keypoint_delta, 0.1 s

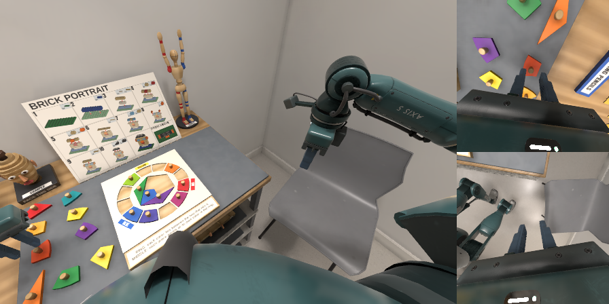R 205 329 302, 0 100 0, 51 0 86, 28. L -504 467 132, 0 100 -1, -72 0 -69, 28. Base. Camera 534, 0 71 71, 100 0 0

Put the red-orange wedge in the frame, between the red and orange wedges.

L501505501
